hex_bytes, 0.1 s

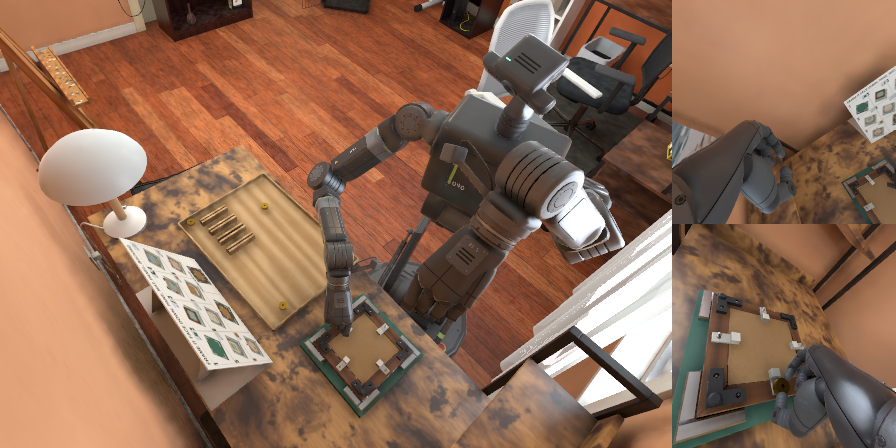R 109 1089 451, 1 100 0, 10 0 -99, 9, tips 17 29 106, 18 64 108, 7 44 64, -10 41 57, -22 41 52. L 174 524 259, 0 100 0, 75 0 66, 6, tips 17 -32 106, 18 -62 108, 6 -43 74, -10 -41 66, -22 -39 59. Base. Camera 1145, 7 81 59, 100 -8 0

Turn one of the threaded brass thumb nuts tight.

7FE7FA8007F980BA91FFF800800800800800800800800800800800800800800800800800800800800800F11800800800800800800800800800800800800800800800800800800
